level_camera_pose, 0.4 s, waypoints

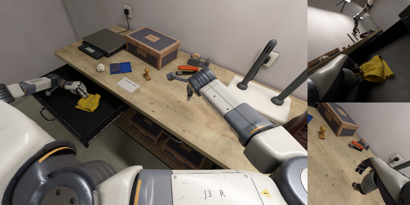R 181 478 449, 2 100 9, 31 -9 95, 34, tips 15 22 125, 24 71 125, 6 71 125, -10 40 66, -21 39 60. L -439 729 648, 63 77 -11, -76 64 16, 0, tips 14 -35 125, 24 -47 125, 7 -48 126, -10 -43 56, -22 -42 51. Base. Camera 1510, 2 77 64, 100 -3 0
R545619362502600509531491595034t500500500i500500500m500500500r500500500l500500500 L390682412563577489424564516000t500500500i500500500m500500500r500500500l500500500 B500500500

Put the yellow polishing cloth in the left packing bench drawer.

R545619362503600509532491594033t501500500m500499500r500500499 L389685414564576487426565515000t502486496i498505498m499507497l501501500 B500499500
